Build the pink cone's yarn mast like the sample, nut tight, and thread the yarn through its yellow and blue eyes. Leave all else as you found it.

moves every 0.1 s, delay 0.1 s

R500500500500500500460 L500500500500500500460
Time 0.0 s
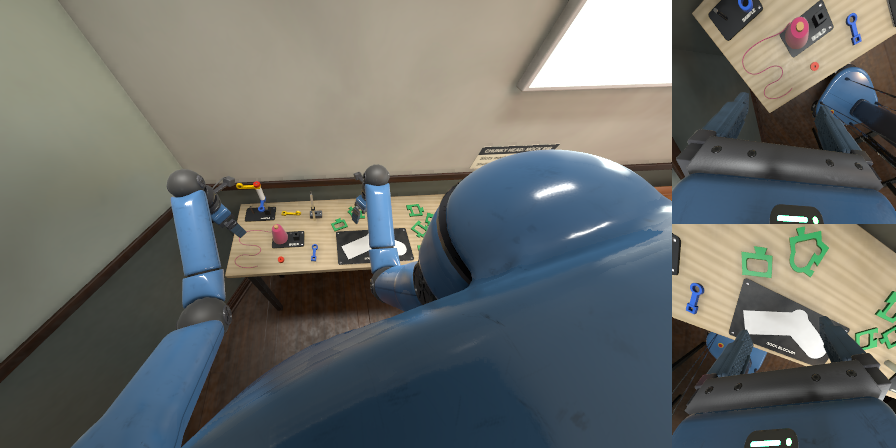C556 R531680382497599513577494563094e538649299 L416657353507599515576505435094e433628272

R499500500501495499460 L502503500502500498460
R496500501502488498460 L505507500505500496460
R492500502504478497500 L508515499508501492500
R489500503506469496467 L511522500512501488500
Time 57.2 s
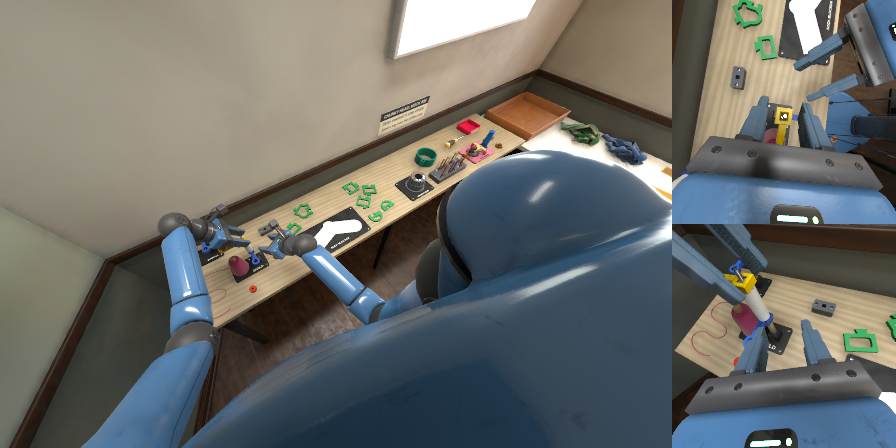C556 R435686352426557536544500590047e536653275 L420676351548582531554501416043e426635261

R514500509 L493487495
R524500516 L489481493
R531499521 L487477490
R532499521 L490475486
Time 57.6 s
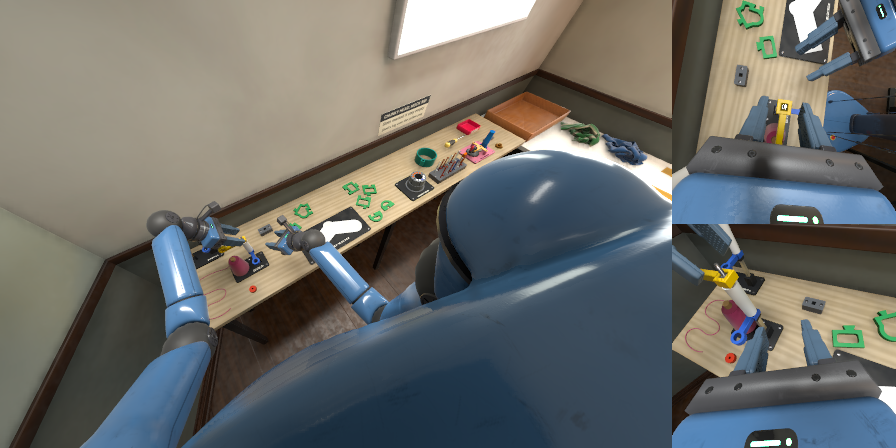C556 R443686357426557536544500590047e537653275 L416669349548582531554501416043e425635260

R529499518 L495477480
R521500513 L508485470
R514500509 L520495462499501501500
R509499505 L523511460497502505500
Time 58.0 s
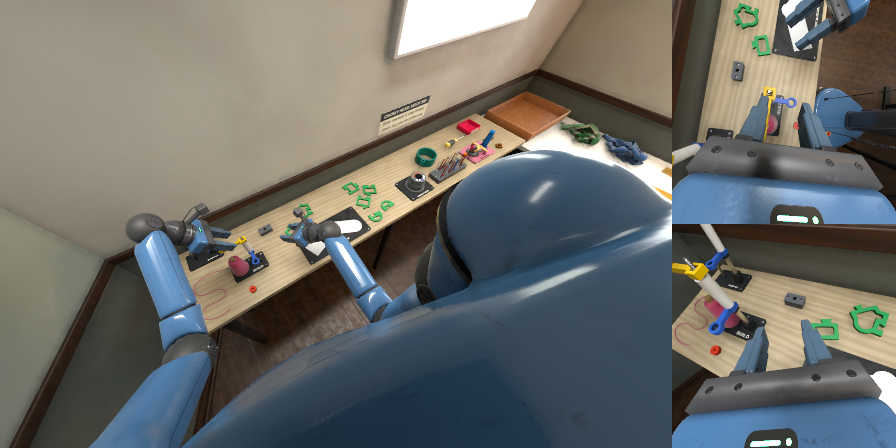C556 R454686364426557536544500590047e538653274 L417661338547582531554501416043e426638255

R505499503 L521525462496504509500
L517536466494506512500
L512542471493506514500
L508545475493506516500
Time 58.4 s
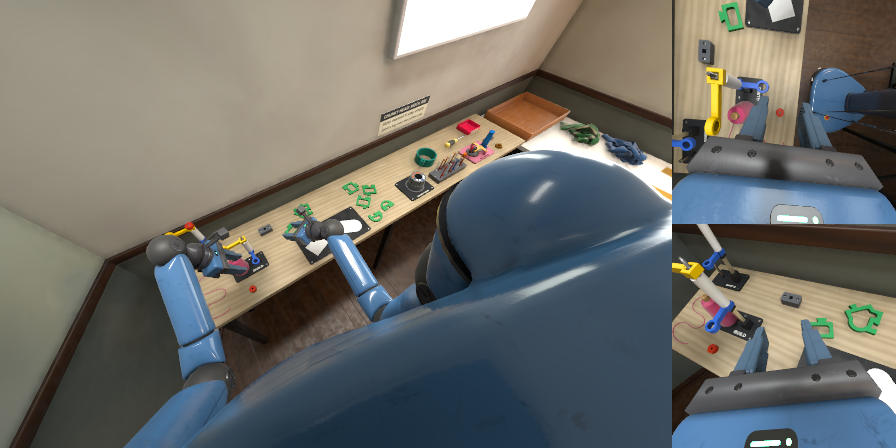C556 R456686366426557536544500590047e538653275 L425673322536591523549503413043e435647243

R500500500 L506546477493507516500
L504548480492507515500
L501548484491507515500
L494544495492506513500
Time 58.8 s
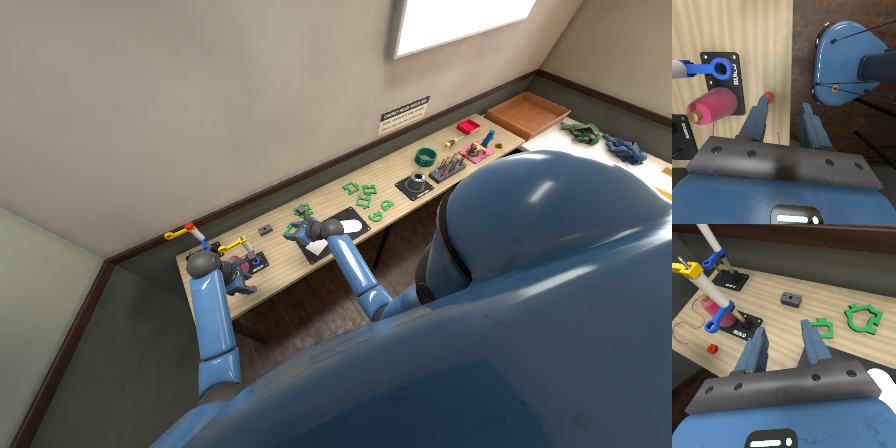C556 R456686366426557536544500590047e538653275 L427694313515599509539503408043e443650233

L488538507494505510500
L486528514497503506500
L486518516499501503500
L489510514499501502500
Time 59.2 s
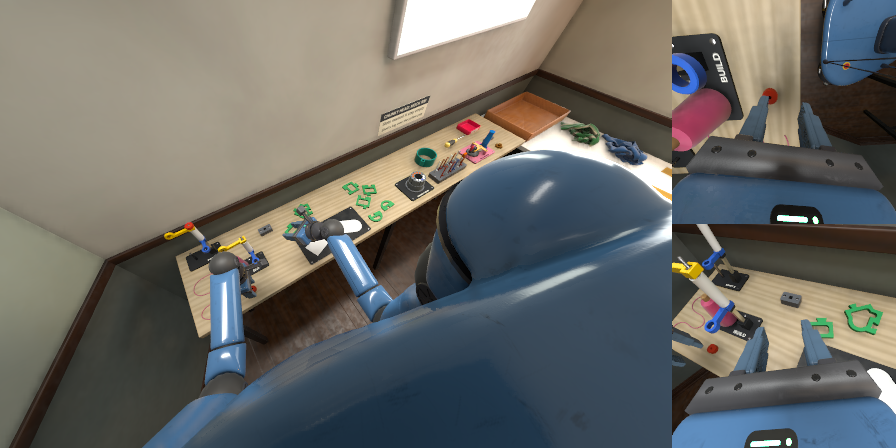C556 R456686366426557536544500590047e538653275 L422710316502600501532500405043e443649237

L492506510
L496503505
L498502502
hold
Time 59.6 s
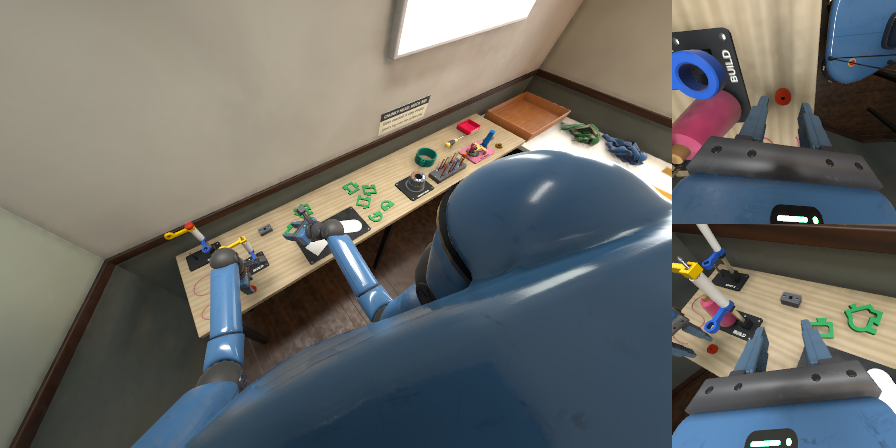C556 R456686366426557536544500590047e538653275 L419712319501600500532499405043e441647243

R500500500
hold
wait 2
L500506500500500501500
L499514500
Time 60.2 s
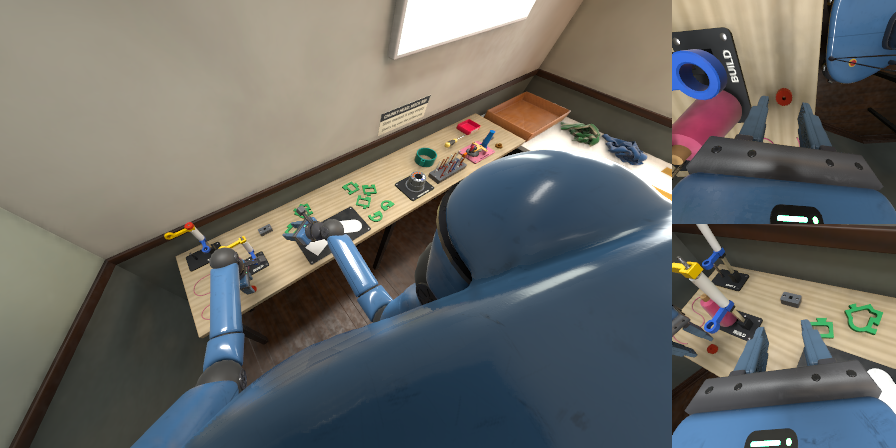C556 R456686366426557536544500590047e538653275 L419713320500600500532500405043e441647243

L499518500
L498519500
L499515499
L500510499
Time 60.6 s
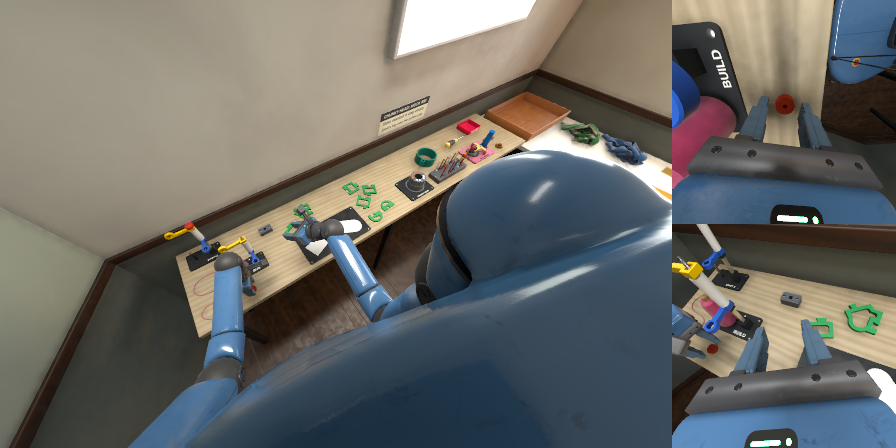C556 R456686366426557536544500590047e538653275 L419721320500600500532500405043e441646245

hold
hold
hold
L500500500500500501460
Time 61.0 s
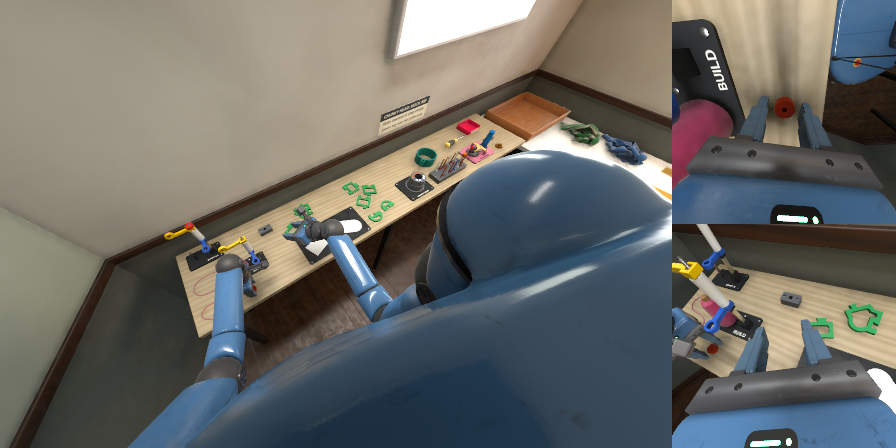C556 R456686366426557536544500590047e538653275 L419722320500600500532500405043e441646245

L500500500500500501460
L500500500500500500460
hold
hold
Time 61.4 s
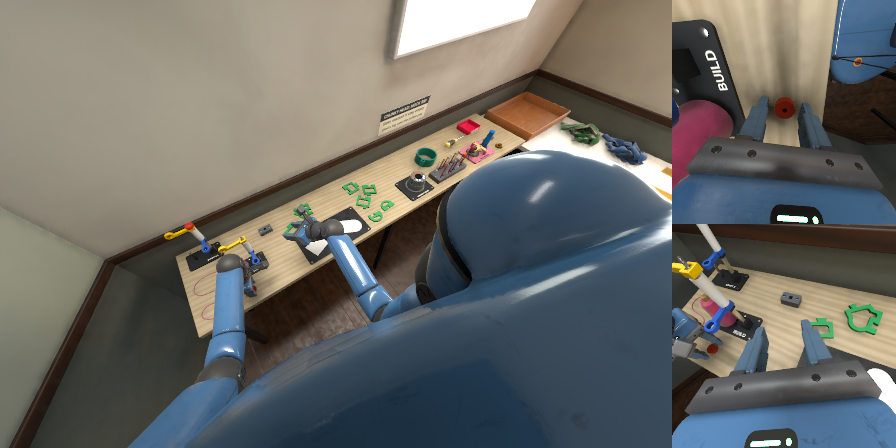C556 R456686366426557536544500590047e538653275 L419723320499600500532500405036e441646245

L500499500500500500471
hold
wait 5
L500493500
L500484500500499500500
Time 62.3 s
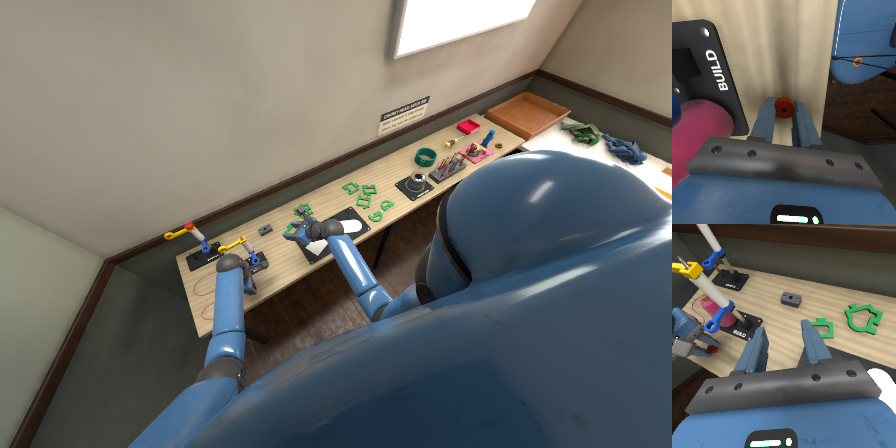C556 R456686366426557536544500590047e538653275 L419722320499600500532500405027e441646245

L500475499500496500500
L500468498500492500500
L499461497500483500500
L498455498500474500500
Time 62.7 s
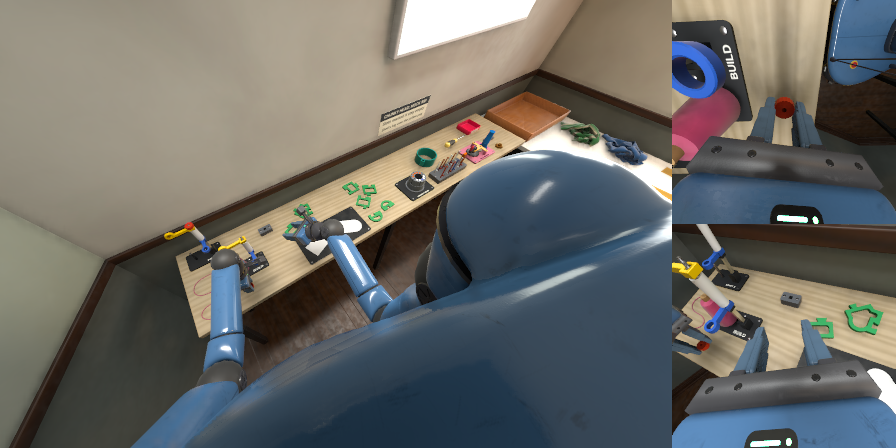C556 R456686366426557536544500590047e538653275 L419712319499600500538501407027e441647243

L498450500500468500500
L498448504500465500500
L497451515499465499500
L497456527499466499500
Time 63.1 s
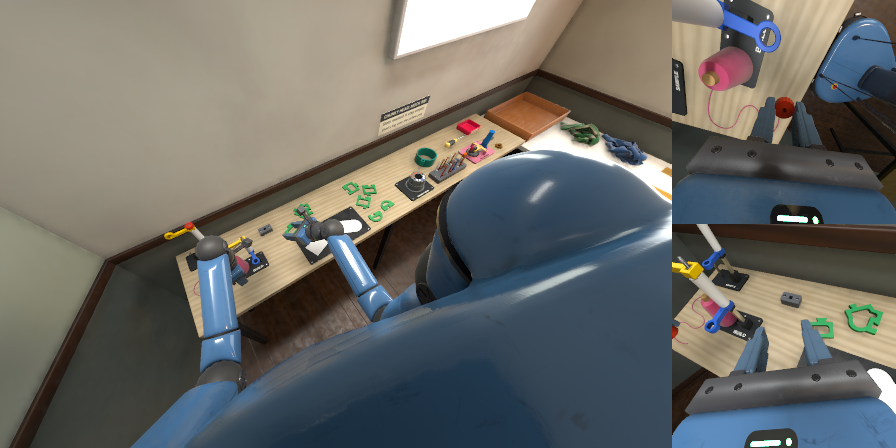C556 R456686366426557536544500590047e538653275 L418691320499600501575501434027e441647244

L498462536500469500500
L498469540500472500500
L498477536500477500500
L498482529501483500500
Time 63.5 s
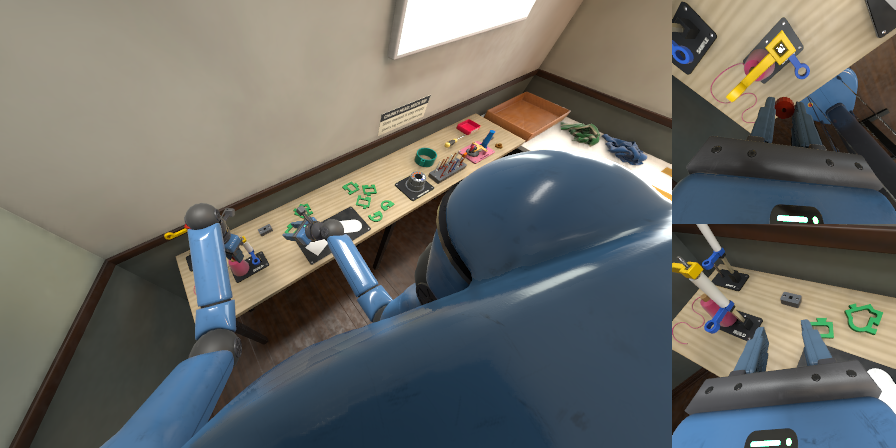C556 R456686366426557536544500590047e538653275 L417674334500600499597500476027e437638260

L499487520501488500500
L499491513501492500500
L500495507500495501500
L500497504500497500500
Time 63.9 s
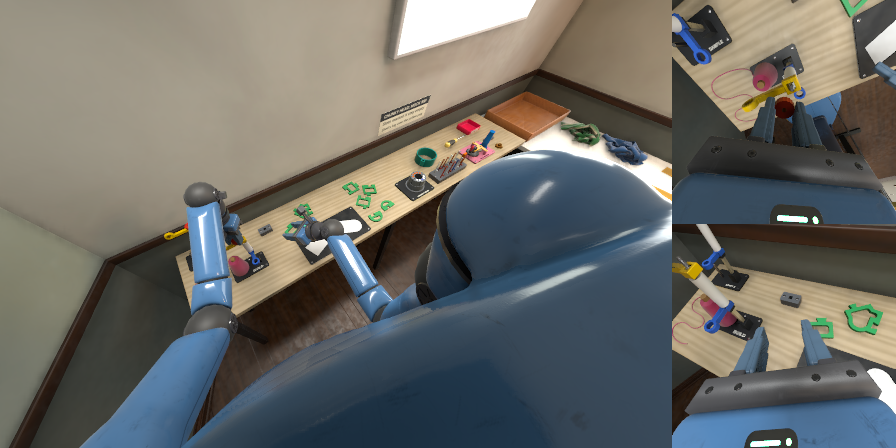C556 R456686366426557536544500590047e538653275 L416668344500600500600500496027e435631269

L500498502
hold
hold
hold
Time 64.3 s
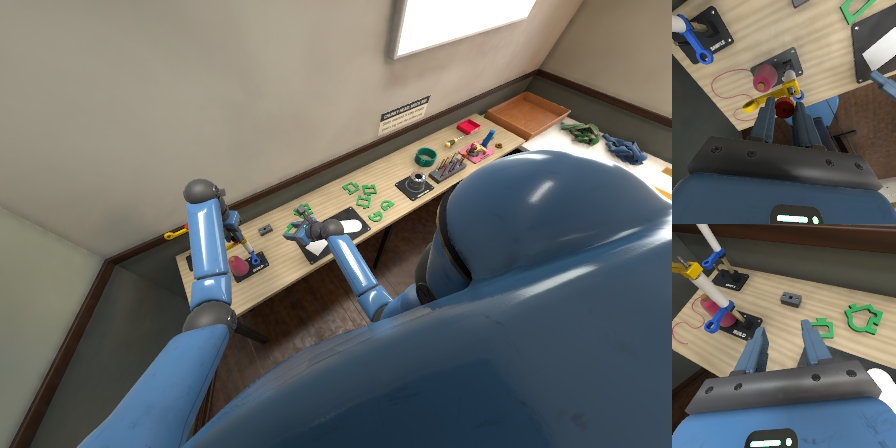C556 R456686366426557536544500590047e538653275 L416667345500600500600500499027e435630271

hold
L503501504
L505502508
L505505509
L504508507
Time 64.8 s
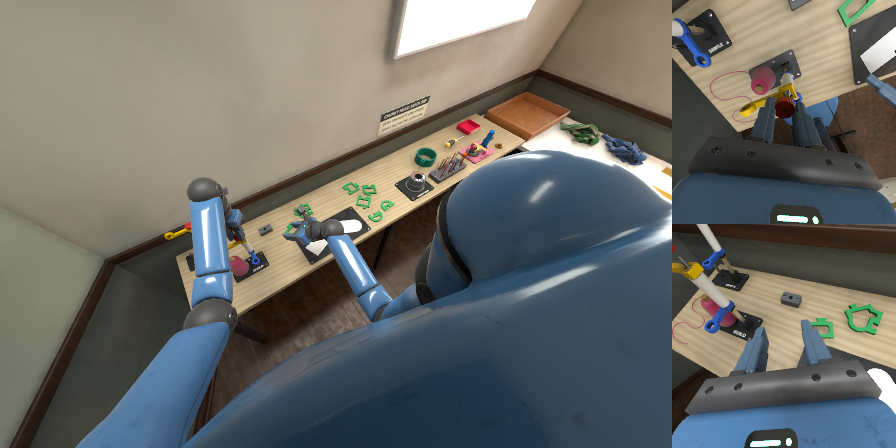C556 R456686366426557536544500590047e538653275 L417668348500600500600500499027e436629272

L503509503
L501509501
L500507500
L500505500
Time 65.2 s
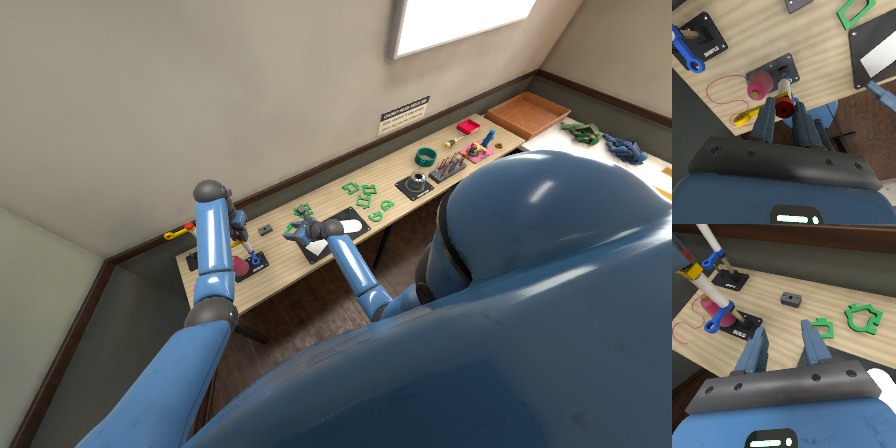C556 R456686366426557536544500590047e538653275 L418672349500600500600500499027e436628273

hold
L500502499
hold
hold
L500502499499523500500
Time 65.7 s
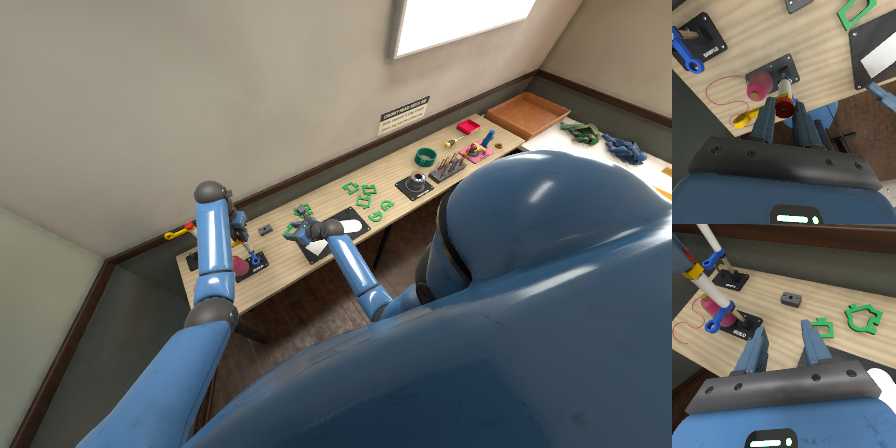C556 R456686366426557536544500590047e538653275 L418672349500600500600500499027e436628273

L500502499499547500500
L500502499500555500500
L501502499499555500500
L501502499499555500500
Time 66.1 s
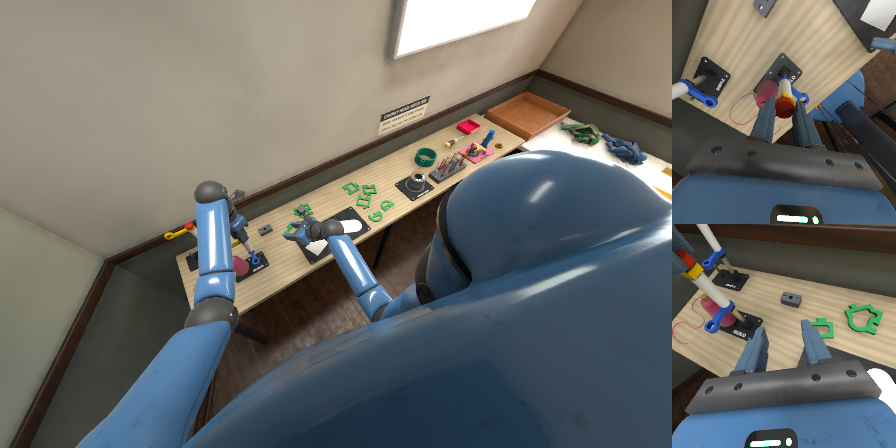C556 R456686366426557536544500590047e538653275 L418672349499600501585501447027e436628272

L501502498499555499500
L501502498498555499500
L501502498498555499500
L501502497498555500500
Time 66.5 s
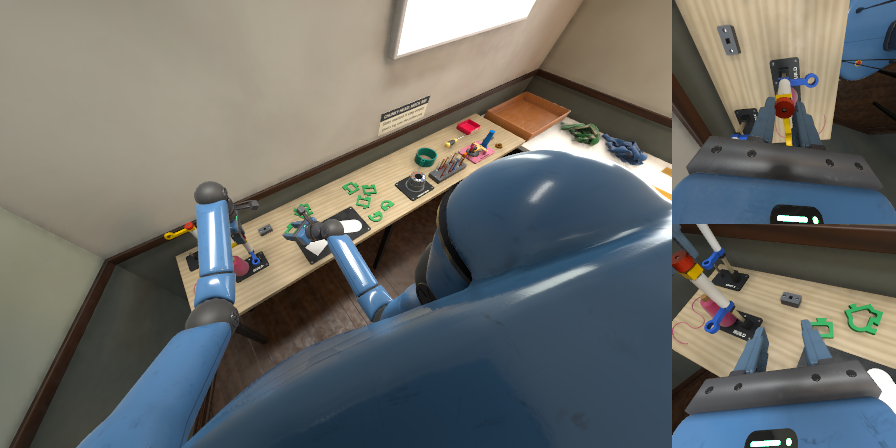C556 R456686366426557536544500590047e538653275 L418672349499600502518502402027e436629272

L501502497498555500500
L500502497497555500500
L500502497497555500500
L500502497498555500500
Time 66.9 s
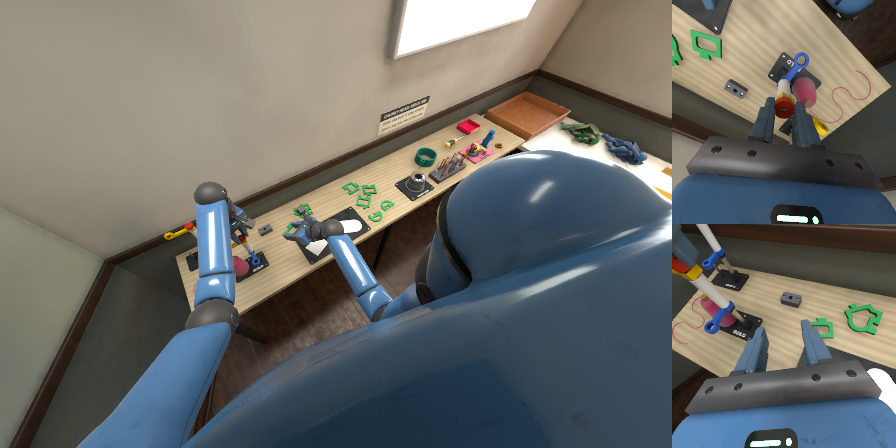C556 R456686366426557536544500590047e538653275 L418672349499600502440501420027e436629272

L500502497498555501500
L500502497498556501500
L500502497498555500500
L499502498498555500500
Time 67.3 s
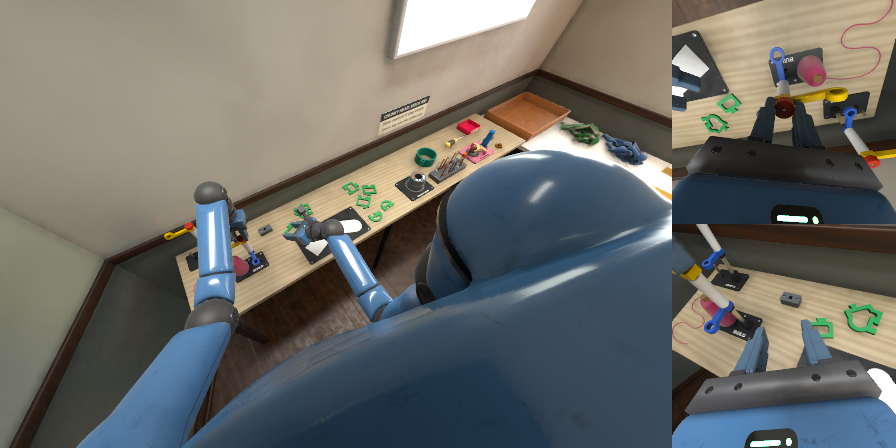C556 R456686366426557536544500590047e538653275 L418672349499600501400499492027e436629272

L499502498498555500500
L500502498498555500500
L500502498498555500500
L500502497498555500500
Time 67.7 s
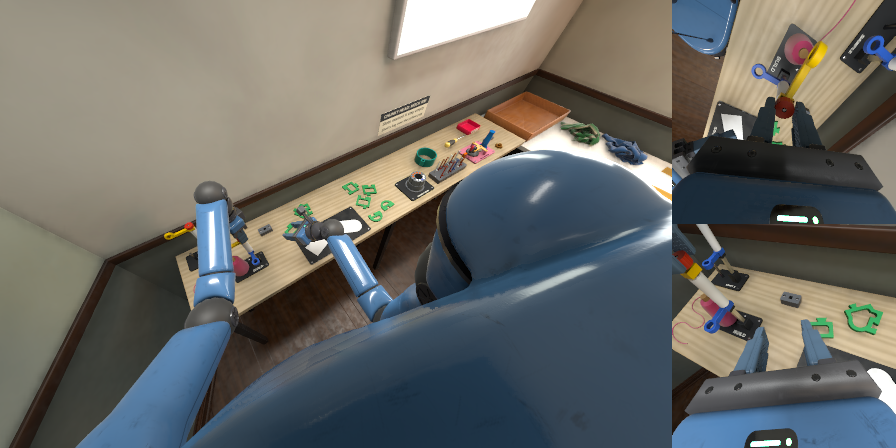C556 R456686366426557536544500590047e538653275 L418672349499600501427499568027e436628272

L500502497498555500500
L500502497498555500500
L500502498497555500500
L500502498497555500500
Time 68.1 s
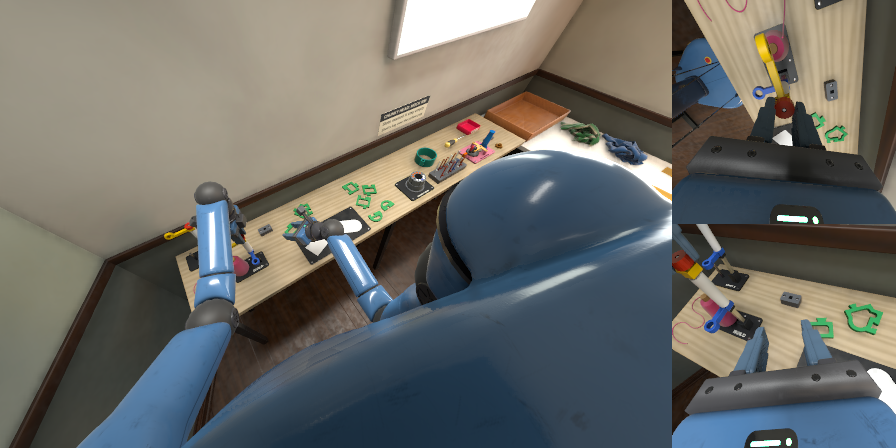C556 R456686366426557536544500590047e538653275 L418672349499600502500498600027e436629272

L499502498497555500500
L499502498498555500500
L500502498498551500511
L500502498498532501500
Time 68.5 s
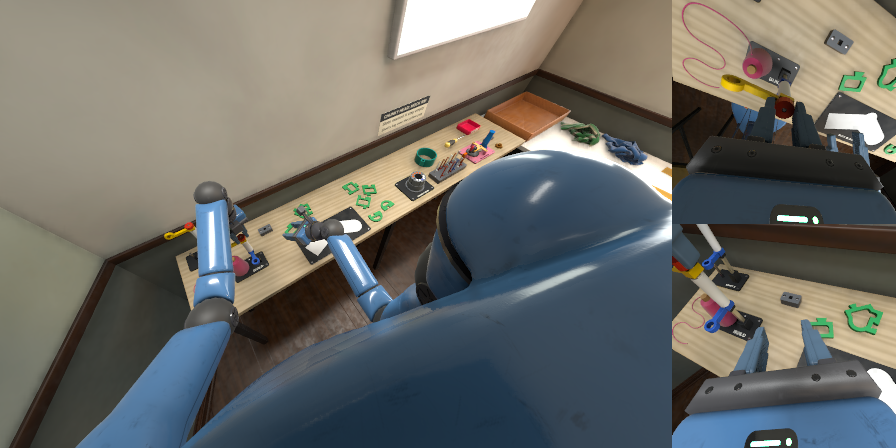C556 R456686366426557536544500590047e538653275 L418672349500600501574499567027e436628272

hold
L500502498499502500500
hold
hold
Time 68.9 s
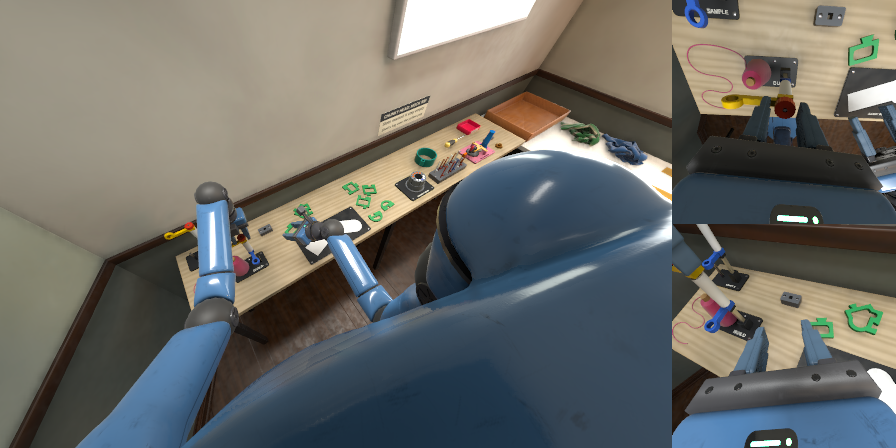C556 R456686366426557536544500590047e538653275 L418673349500600500590500543038e436628272

hold
hold
hold
L500500500500477500500
L499500500500454500500
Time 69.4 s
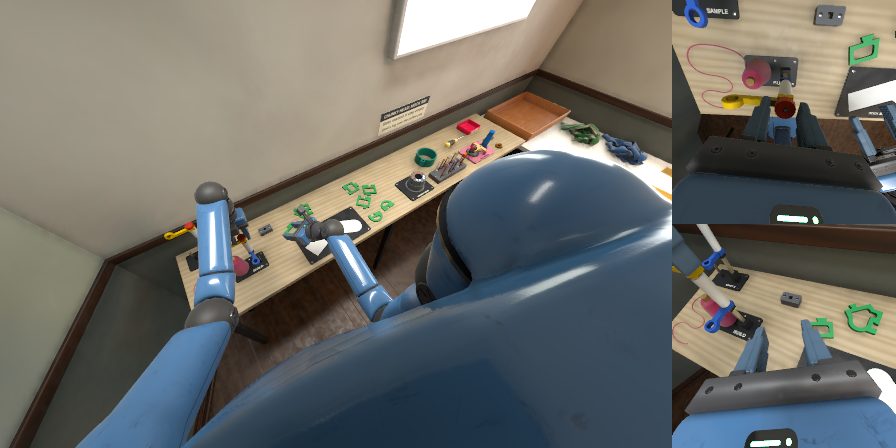C556 R456686366426557536544500590047e538653275 L418673349500600500588500548038e436628272

L499499499500446500500
L500499499500445500500
L500500499500445500500
L500500500500446500500
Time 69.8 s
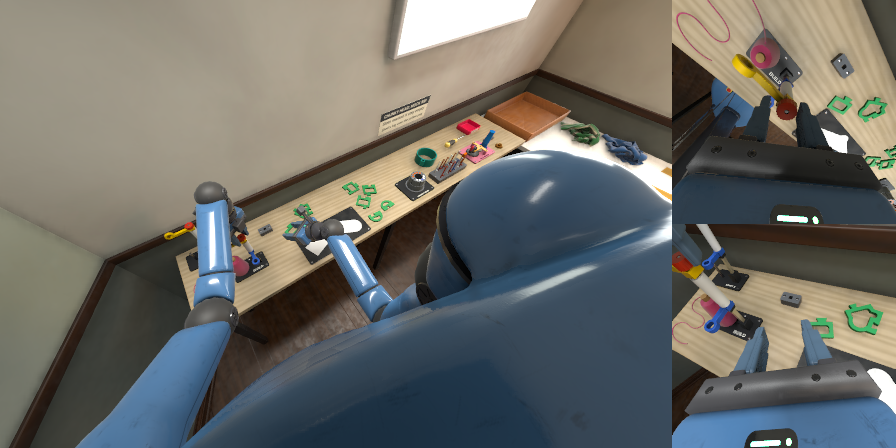C556 R456686366426557536544500590047e538653275 L418673349500600500525500597038e436628272

L500500500500446500500
L500500500500445500500
L500500499500445500500
L501500499500446500500
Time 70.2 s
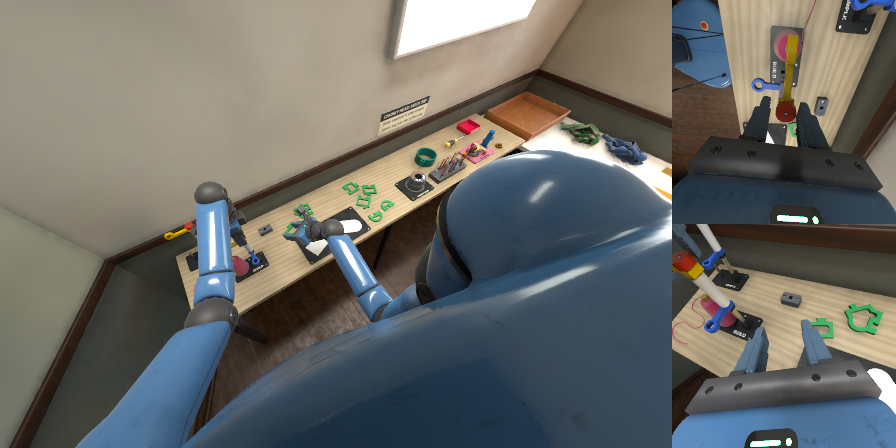C556 R456686366426557536544500590047e538653275 L418673349500600500445500584038e436628272

L501500500500446500500
L500500500500446500500
L500499500500445500500
L500499500500445500500
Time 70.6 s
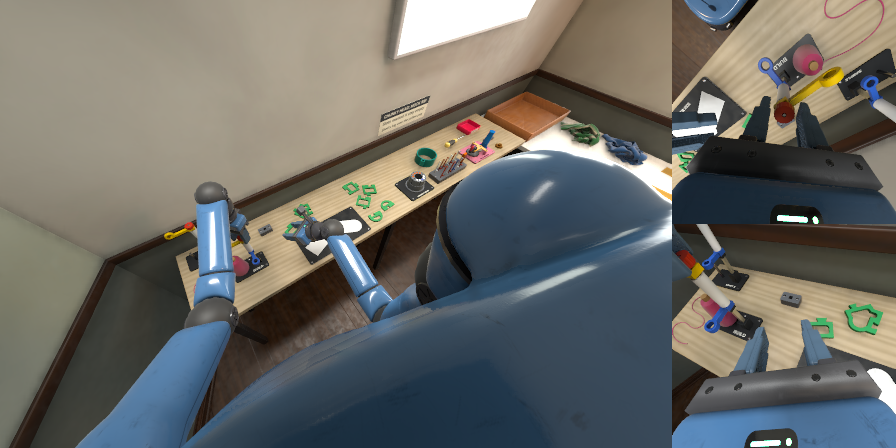C556 R456686366426557536544500590047e538653275 L418673349500600500401500516038e436628272

L500500500500445501500
L500500499500446501500
L501500500501446500500
L500500500501445500500
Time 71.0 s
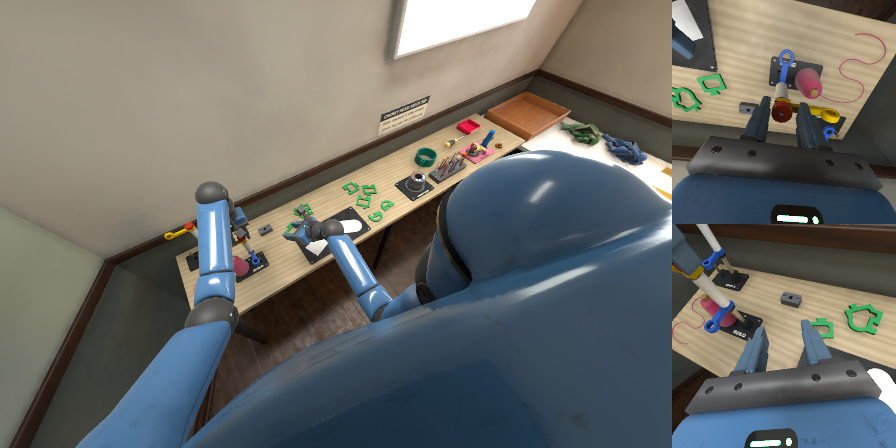C556 R456686366426557536544500590047e538653275 L418673349499600499422499438038e436628272

L500500500500445500500
L500499500500445500500
L500499500501445500500
L500500500501446500500
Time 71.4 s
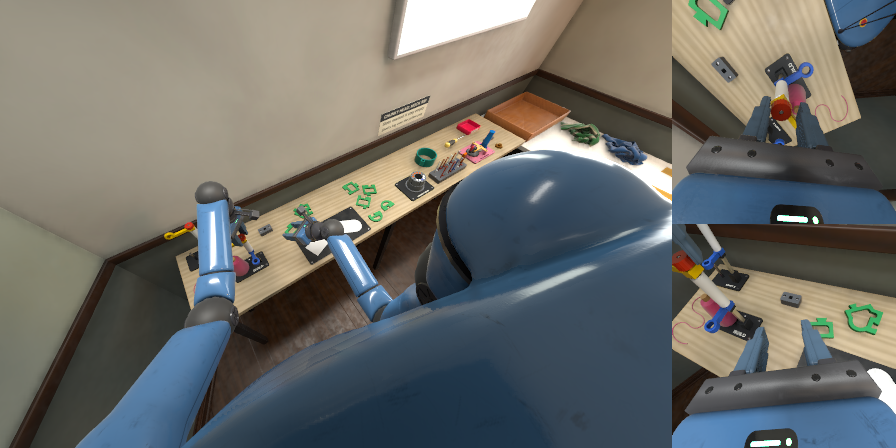C556 R456686366426557536544500590047e538653275 L418673349499600500494500400038e436628272

L500500499500446500500
L500500499500446500500
L500500500500445500500
L500500500500445500500
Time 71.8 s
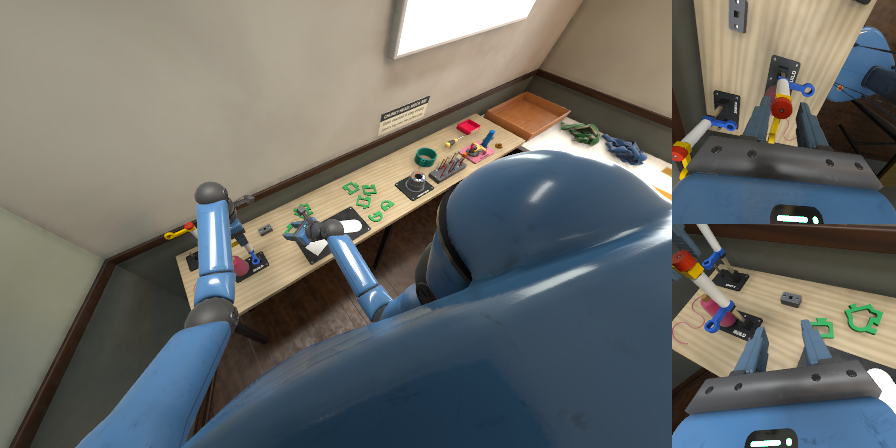C556 R456686366426557536544500590047e538653275 L418673349500600500570500428038e436628272

L500499500501445500500
L500500500501449501462
L500500500500469500500
L501499500500490500500
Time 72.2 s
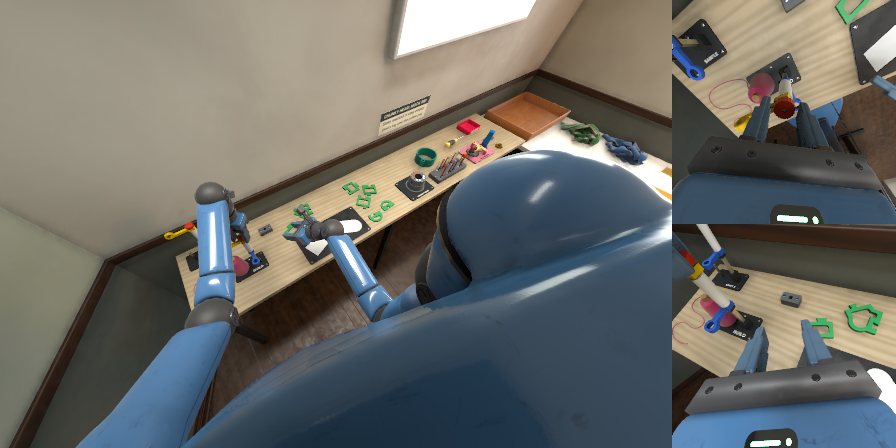C556 R456686366426557536544500590047e538653275 L418673349499600500600501497038e436628272

hold
L500500499500500500500
hold
hold
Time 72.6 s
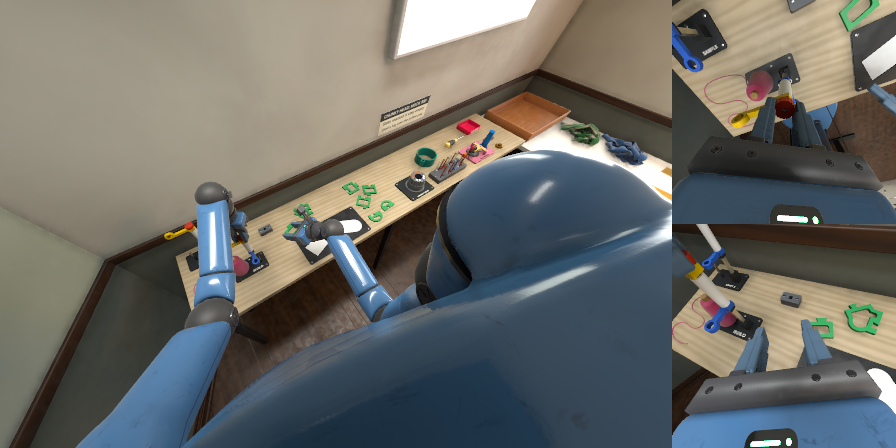C556 R456686366426557536544500590047e538653275 L418673349499600500600501501027e436628272

L500500500
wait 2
L500500500500523500500
L500500500500546500500
L501500500499554500500
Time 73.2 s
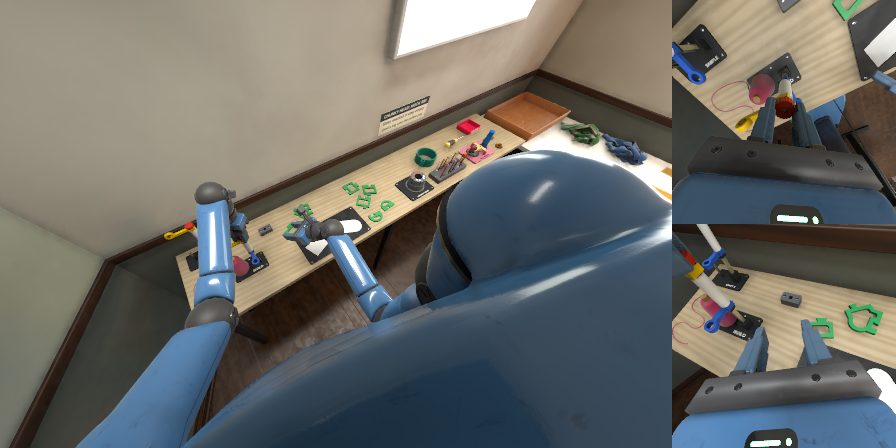C556 R456686366426557536544500590047e538653275 L418673349499600500597501477027e436628272

L501500499499554500500
L501500499499554499500
L501500498498555499500
L501500498498555499500
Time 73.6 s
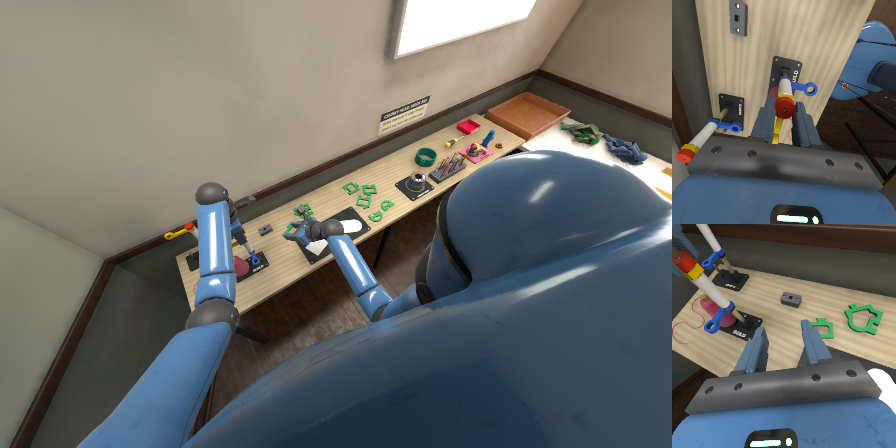C556 R456686366426557536544500590047e538653274 L418673349498600501548502413027e437629272

L501500498498554499500
L501500498498555499500
L501500498497555500500
L501500498497554500500
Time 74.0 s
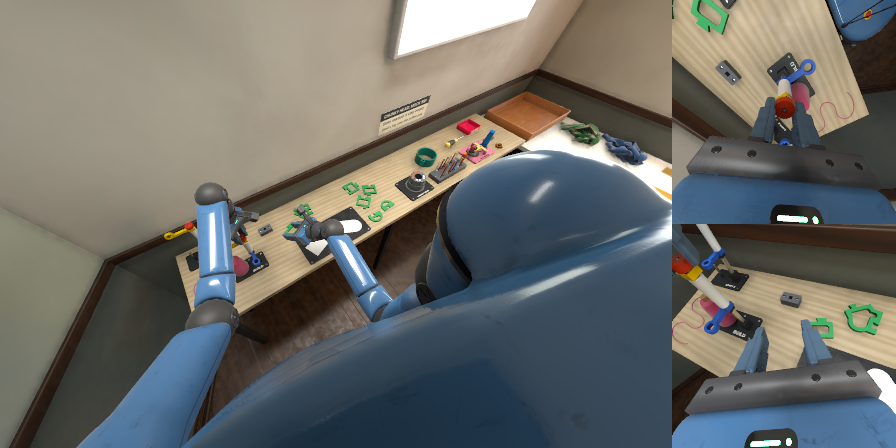C556 R456686366426557536544500590047e538653274 L418673349499600502467501405027e436629271

L500500497498555500500
L500500497498555500500
L500500497498554500500
L500500497498554500500
